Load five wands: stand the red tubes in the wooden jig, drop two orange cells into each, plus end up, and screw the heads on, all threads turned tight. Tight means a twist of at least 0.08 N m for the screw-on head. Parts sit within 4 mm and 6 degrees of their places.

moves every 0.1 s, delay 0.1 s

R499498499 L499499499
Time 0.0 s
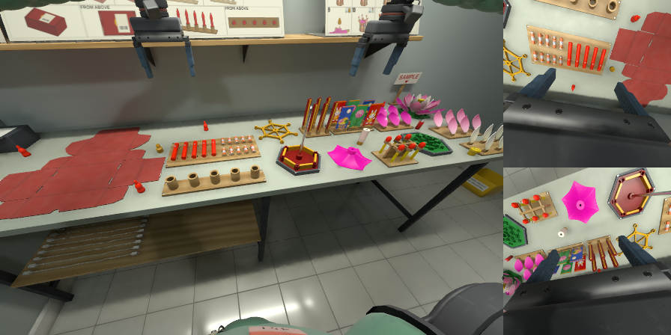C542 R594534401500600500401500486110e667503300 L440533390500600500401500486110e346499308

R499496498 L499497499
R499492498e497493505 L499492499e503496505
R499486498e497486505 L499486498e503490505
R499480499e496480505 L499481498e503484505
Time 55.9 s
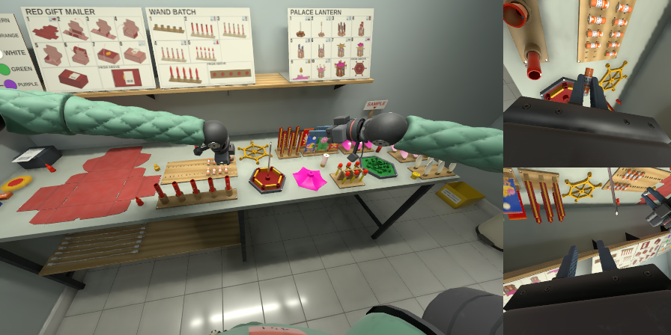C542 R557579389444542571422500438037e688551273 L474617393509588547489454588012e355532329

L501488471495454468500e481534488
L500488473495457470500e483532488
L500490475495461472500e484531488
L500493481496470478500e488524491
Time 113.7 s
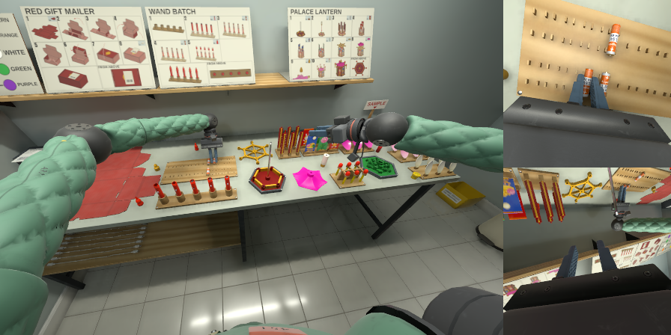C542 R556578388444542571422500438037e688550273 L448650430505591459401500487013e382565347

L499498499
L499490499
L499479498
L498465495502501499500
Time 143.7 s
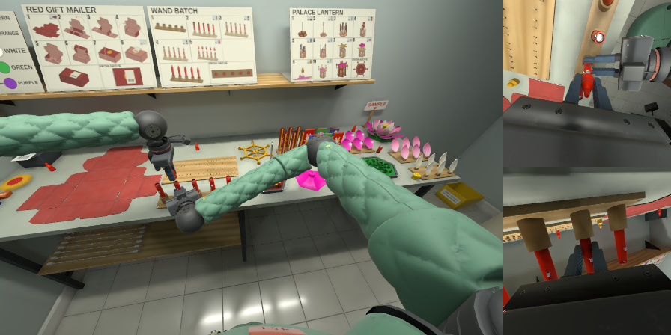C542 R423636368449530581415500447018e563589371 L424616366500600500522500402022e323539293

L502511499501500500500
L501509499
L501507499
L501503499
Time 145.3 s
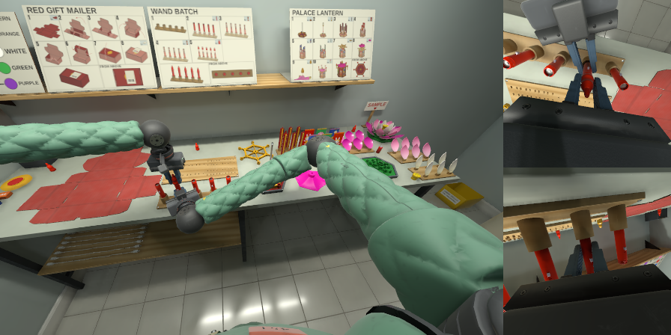C542 R423636368449530581415500447018e563589371 L424623367500600500400500498022e324541295

L502501499500556500500e503503505
L501501499500558500500
L501501498500558500500e503501504
L501501498500557500500
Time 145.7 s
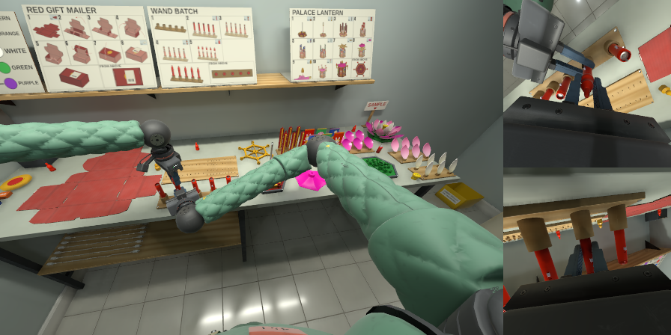C542 R423636368449530581415500447018e563589371 L424623367500600499431501572022e324541295

R501498500 L501501499501555500500
L501501499501557500500e500503502
L501500499500557500500
L501500498500557501500e501501503
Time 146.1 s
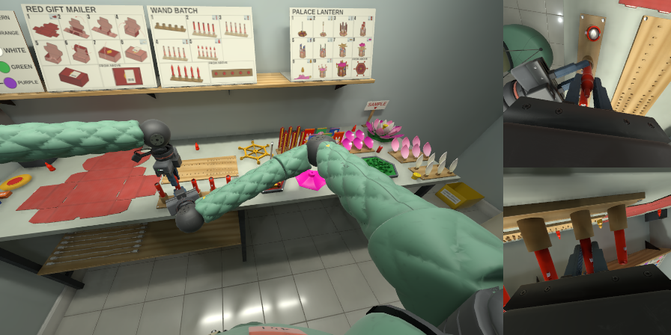C542 R423636368449531581415500447018e563589371 L424623366500600500506500600022e324541295

L501501498500556500500
L501500498500557500500e501502502
L501500499500558500500
L501500499500557500500e502502503
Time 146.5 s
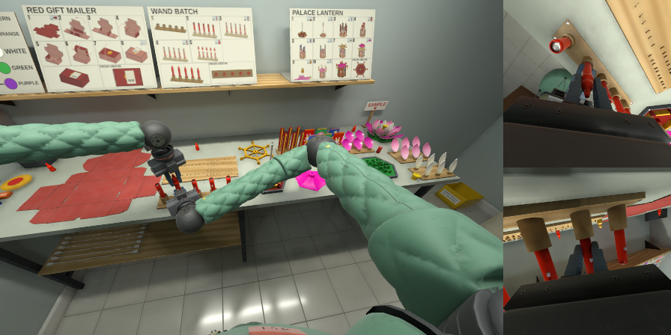C542 R423636368449530581415500447018e563589371 L424624366499600500578501563022e324541295

L501500499500557499500
L501500499500556499500e499502500
L501500499500556499500
L501500499500555500500e502502503
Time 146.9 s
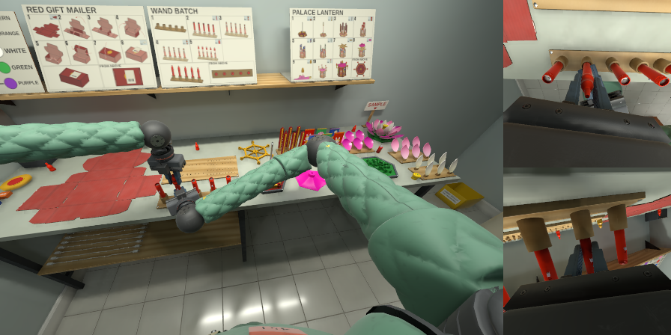C542 R423636368449530581415500447018e563589371 L424624366499600500599501484022e324541295

L501500499500540500500
L501500499500518499500
L501500499500504499500
hold
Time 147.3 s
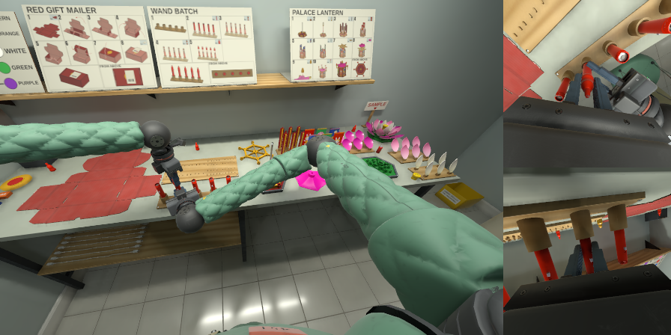C542 R423636368449530581415500447018e563589371 L424624366500600500575500434022e324541295

L502500499500500500511
hold
hold
hold
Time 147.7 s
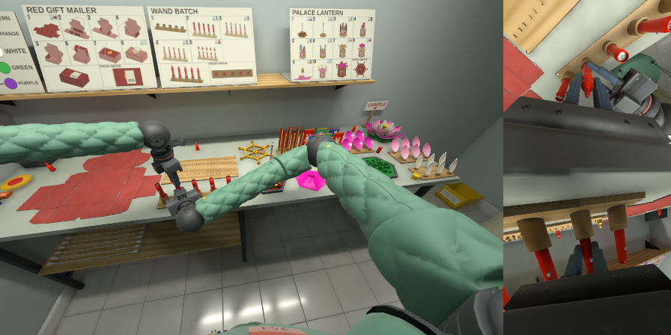C542 R423636368449530581415500447018e563589371 L424624366500600500575500434030e324541295

R501498499500500500500
L501497499500484500500
L501497499500461500500e502500503
R501499499 L501498499500448500500
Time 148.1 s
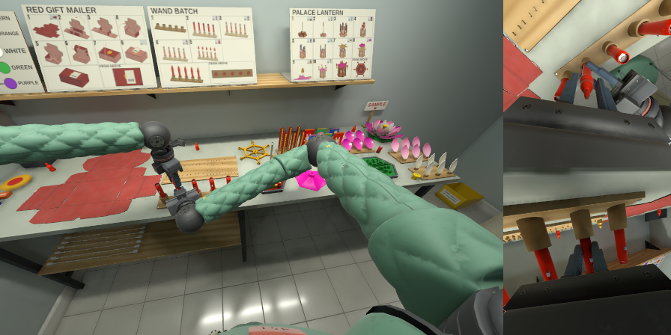C542 R423636368449531580415500447018e563589371 L424624366500600500581500441033e324541294

L502497500500445500500
L501498499500443500500e503502504
L501498499500444500500
L501498499500444500500
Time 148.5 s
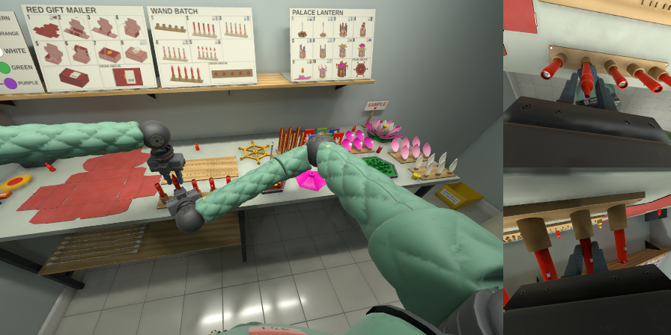C542 R423636368449531580415500447018e563589371 L424624366500600500599500516033e324541294

L501498499500444500500e503501504
L501498500500445501500
L502498500500443501500
L501499499500444500500e503503504
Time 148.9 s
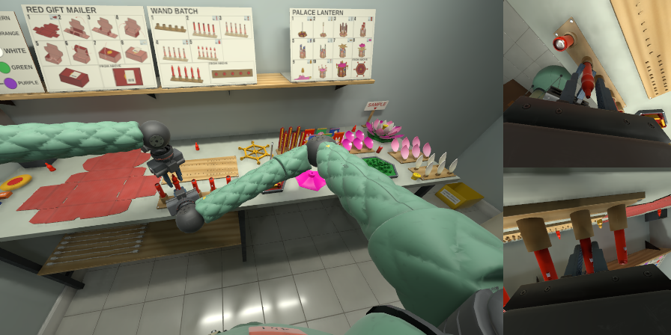C542 R423636368449531581415500447018e563589371 L424623366500600500555500584033e324540295

L500498499500443500500
L501498499500445500500
L501498499500444500500e501502503
L501499499500443500500
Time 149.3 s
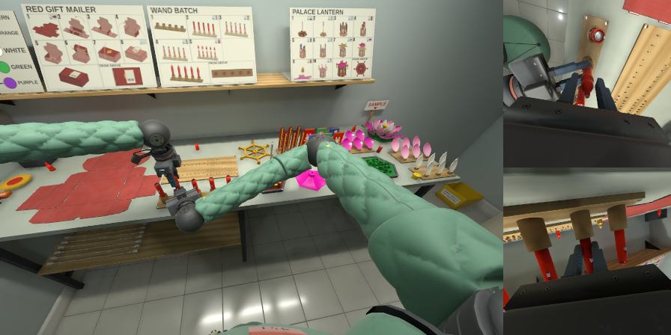C542 R423635368449531580415500447018e563588371 L424623366500600500476500597033e324541295

L501498499500444500500e503501504
L501500498500443500500
L501498499500444500500e502502503
L501498499500445500500
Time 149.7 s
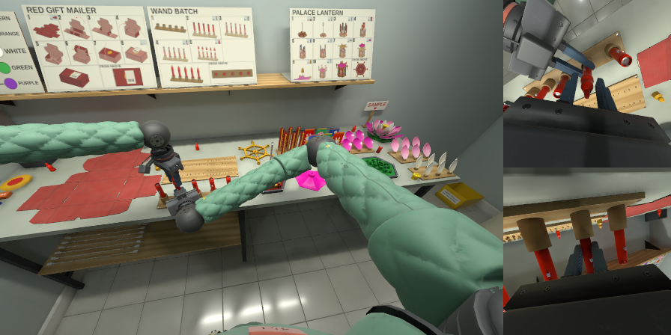C542 R423636368449531581415500447018e563589371 L424623366500600500412500547033e324541295

L502498499500443500500e501502503
L501499499500444500500
L501499499500444500500e502501503
L501499499500444500500
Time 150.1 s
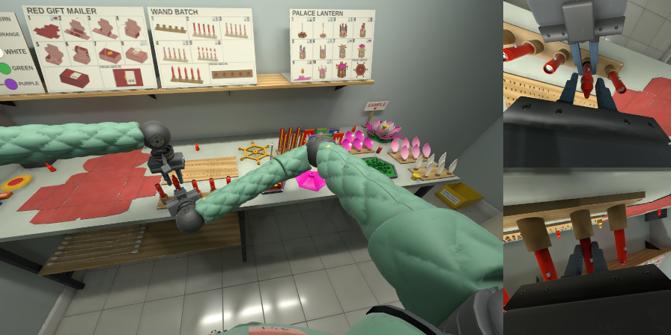C542 R423636368449531580415500447018e563589370 L424624366500600500406500467033e324542295

L502498499500444500500
L501498500500444500500e502501503
L501499499500444500500
L501498499500444500500
